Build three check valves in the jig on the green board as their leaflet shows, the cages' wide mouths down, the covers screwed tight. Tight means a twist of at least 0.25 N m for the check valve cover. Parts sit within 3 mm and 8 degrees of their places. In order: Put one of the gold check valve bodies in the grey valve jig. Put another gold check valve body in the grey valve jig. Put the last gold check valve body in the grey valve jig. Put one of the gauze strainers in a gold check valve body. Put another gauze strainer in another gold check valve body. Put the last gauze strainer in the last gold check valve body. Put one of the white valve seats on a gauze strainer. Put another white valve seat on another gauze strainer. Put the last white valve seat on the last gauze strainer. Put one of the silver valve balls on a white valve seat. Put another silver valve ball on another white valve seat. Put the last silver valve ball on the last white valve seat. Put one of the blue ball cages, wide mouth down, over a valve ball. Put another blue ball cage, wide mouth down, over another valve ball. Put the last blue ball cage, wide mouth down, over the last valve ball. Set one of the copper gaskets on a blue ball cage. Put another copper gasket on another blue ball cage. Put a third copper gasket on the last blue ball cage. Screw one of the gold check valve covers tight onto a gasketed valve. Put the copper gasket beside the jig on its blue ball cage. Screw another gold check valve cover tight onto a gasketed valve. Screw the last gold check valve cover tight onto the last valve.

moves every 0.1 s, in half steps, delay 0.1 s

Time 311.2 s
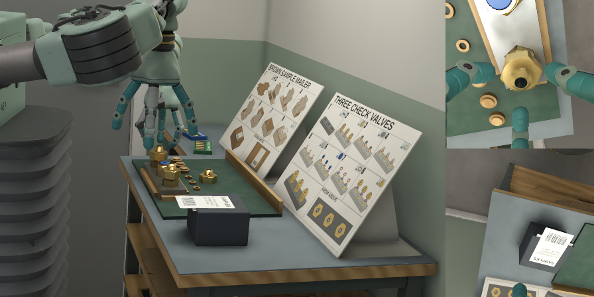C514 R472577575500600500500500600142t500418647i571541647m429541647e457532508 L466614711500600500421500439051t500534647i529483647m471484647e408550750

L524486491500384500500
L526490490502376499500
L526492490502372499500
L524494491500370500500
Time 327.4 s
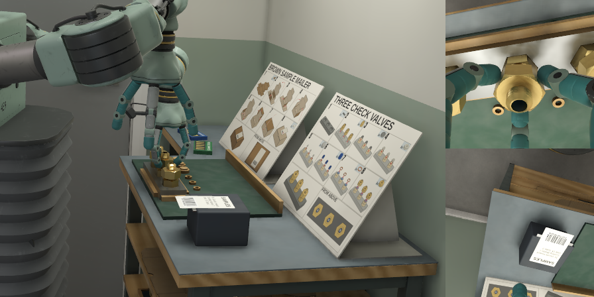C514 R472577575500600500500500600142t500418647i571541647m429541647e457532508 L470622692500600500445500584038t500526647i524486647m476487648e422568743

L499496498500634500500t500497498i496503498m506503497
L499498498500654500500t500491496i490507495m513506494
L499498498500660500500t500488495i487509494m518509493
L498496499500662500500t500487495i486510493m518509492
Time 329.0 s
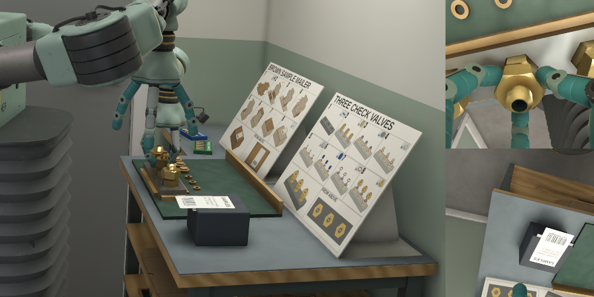C514 R472577575500600500500500600142t500418647i571541647m429541647e457532508 L470623692500600500535500406036t500525646i523487646m477487646e423555744

L498496499502662499500
L498496499502662499500
L498496499500662500500
L498496499500664500500
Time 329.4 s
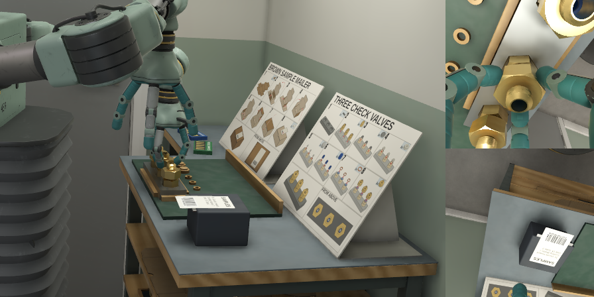C514 R472577575500600500500500600142t500418647i571541647m429541647e457532508 L470623692500600500451500413036t500525646i523487646m477487646e424552743

L498496501500664500500
L498496499500656500500
L498496499500614500500
L498496499500568500500
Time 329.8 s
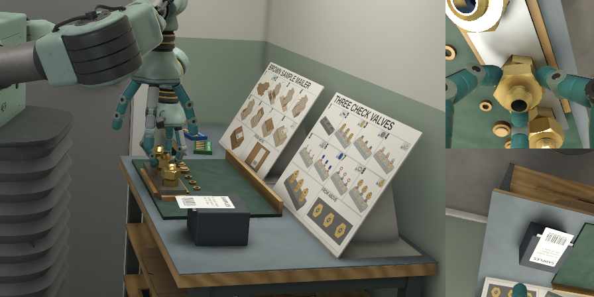C514 R472577575500600500500500600142t500418647i571541647m429541647e457532508 L470623692500600500403500477036t500525646i523487646m478487646e424550743

Lt500489496i487508494m514508494
Lt500491497i489507495m511507496
hold
hold
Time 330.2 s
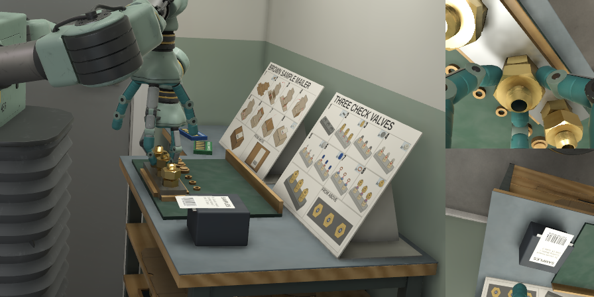C514 R472577575500600500500500600142t500418647i571541647m429541647e457532508 L470623692500600500401500489037t500526647i523487646m477487647e424549743

Lt500493498i492505497m509505497
Lt500498499i497502499m503502499
Lt500501500i501500500m499500500
L498496499500492500500t500502500i502499500m498499500
L498496499500452500500t500503500i503498500m497498500
L498496499500404500500t500504500i503498500m497498500e505504496
L499498498500364500500t500504500i503498500m496498500
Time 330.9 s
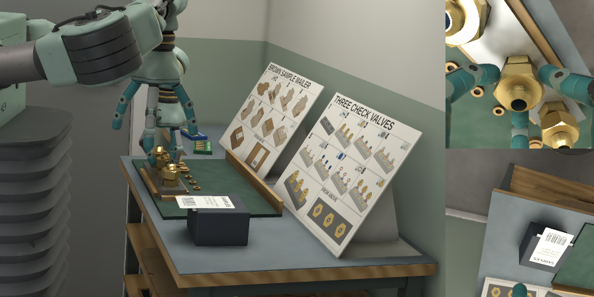C514 R472577575500600500500500600142t500418647i571541647m429541647e457532508 L470623692500600500404500471044t500530647i526485647m474485647e424550743

L499498498500346500500t500503500
L499498498500340500500t500502500m499499500
L498498499500338500500
L498496499500338500500
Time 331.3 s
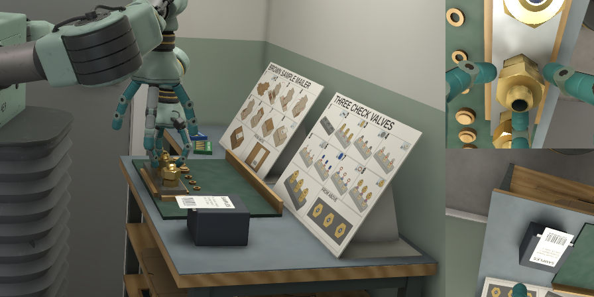C514 R472577575500600500500500600142t500418647i571541647m429541647e457532508 L470623692500600500457500410049t500533647i528484647m472484647e424552743

L498496499500336500500
L498496499500336500500
L498498499500336500500
L498498499500338500500
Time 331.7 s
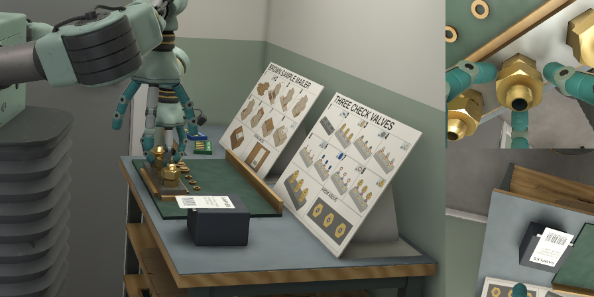C514 R472577575500600500500500600142t500418647i571541647m429541647e457532508 L470623692500600500542500409049t500533647i528484647m472484647e423556744

L498498499502338499500
L498496499500338500500e503514497
L498496499500338500500
L498496499500336500500
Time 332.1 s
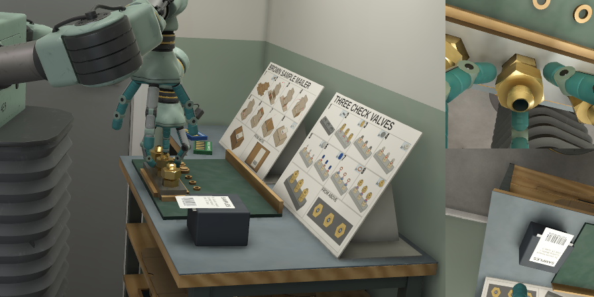C514 R472576575500600500499500600142t500418647i571541647m429541647e457532508 L470622692500600500596500474049t500533647i528484647m472484647e423558744

L498498499500336500500
L499498498500336500500
L499498498500338500500
L499498498500338500500
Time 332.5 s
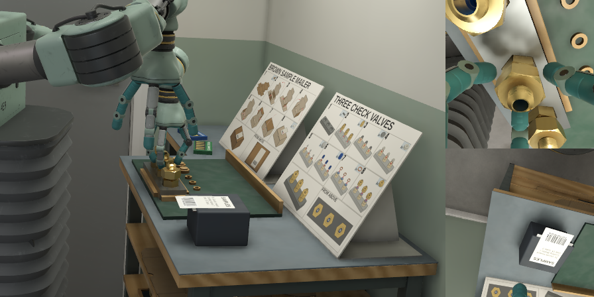C514 R472577575500600500500500600142t500418647i571541647m429541647e457532508 L470623692500600500582500557049t500533647i528484647m472484647e422562744

L498498499500338500500
L498496499500336500500
L498496499500336500500
L498496499500336500500
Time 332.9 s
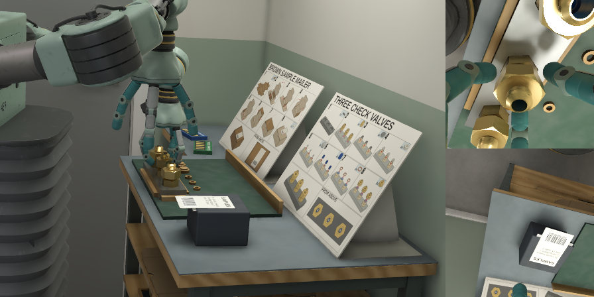C514 R472577575500600500500500600142t500418647i571541647m429541647e457532508 L470623692500600500509500600049t500533647i528484647m472484647e422566743

L498498499500346500500
L498498499500386500500
L497498497500434500500
hold
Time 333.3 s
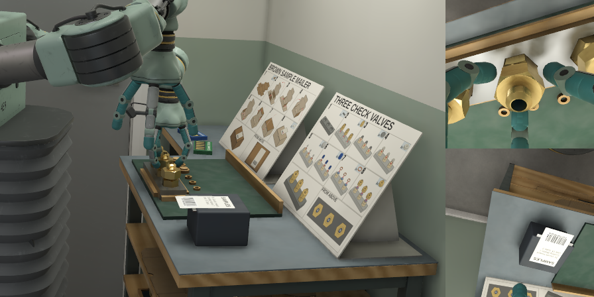C514 R472577575500600500500500600142t500418647i571541647m429541647e457532508 L470623692500600500444500583049t500533647i528484647m472484647e422569743

hold
hold
hold
Lt500496500i496502500m505503500
Lt500495500i496503500
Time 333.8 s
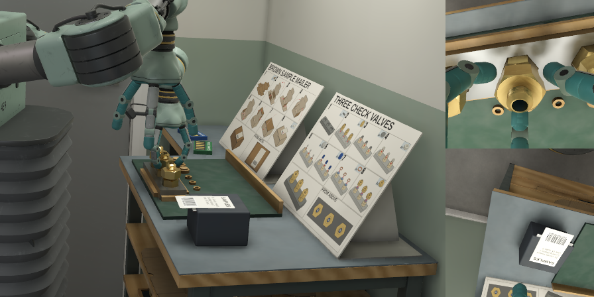C514 R472577575500600500500500600142t500418647i571541647m429541647e457532508 L470623692500600500441500581048t500532647i528484647m472484647e422569743

Lt500495500i496503500m505503500
L498496499500508500500t500495500i496503500m505503500
L498496499500548500500t500495500i496502500m501501499
L498498499500596500500t500499500i499500500m502501499e506476500
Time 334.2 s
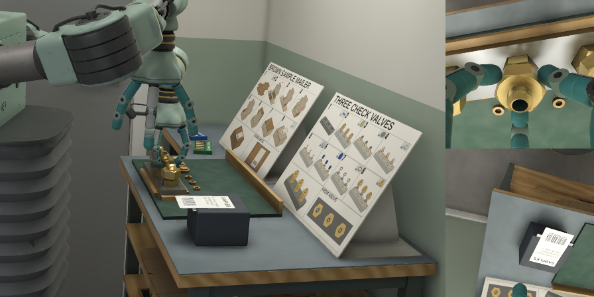C514 R472577575500600500500500600142t500418647i571541647m429541647e457532508 L470623692500600500445500584038t500527647i523486647m476487648e422569743

L499498498502634499500t500495498i494504497m510504496
L499498498502654499500t500491496i489508495m515507494
L498496499500660500500t500490496m515507494
L498496499500662500500i489507495
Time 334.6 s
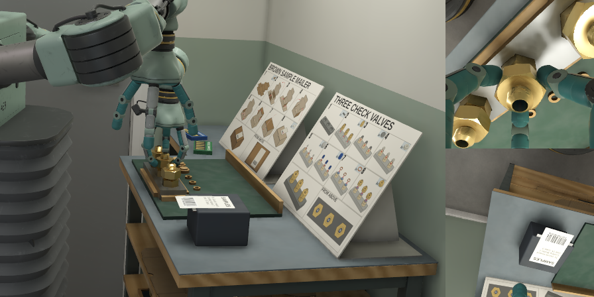C514 R472577575500600500500500600142t500418647i571541647m429541647e457532508 L470623692500600500517500599036t500526647i523487646m477487647e423565743

L498496499500662500500t500489496i487507494m515507494
L498496499500662500500t500488495i485508493m516509493
L498496499500664500500t500487494i484509492m518509492
L498496499500664500500t500487495
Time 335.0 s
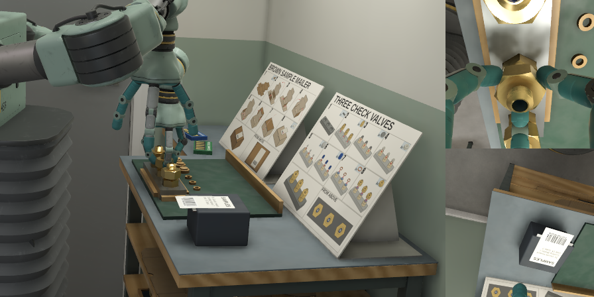C514 R472577576500600500500500600142t500418647i571541647m429541647e457532508 L470623692500600500586500551036t500526646i522487646m477487646e423561744

L498496499500664500500
L498496499502664499500
L498496499502662499500
L498496499500662500500
